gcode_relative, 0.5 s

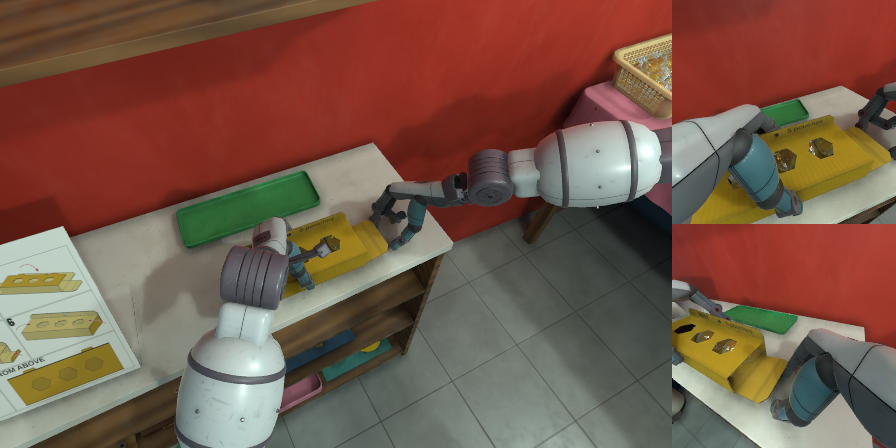R 795 -131 22, -11 56 -82, 99 14 -4, 26, tips 22 25 153, 22 90 154, 9 54 93. L 813 78 67, 0 -34 -94, -100 9 -3, 102, tips 19 1 153, 29 -128 154, 6 -115 155. Base. Camera 397 222 782, 51 -29 -81, -51 -86 -1

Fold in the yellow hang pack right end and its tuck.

T1 G91 G1 X2.1 Y6.1 Z10.7 A-4.6 B-15.4 C6.7 S26.2
T2 G91 G1 X-0.8 Y-1.0 Z-22.2 A0.0 B0.0 C0.0 S87.1
T2 M100 (thumb) 0.9 -1.0 -0.1
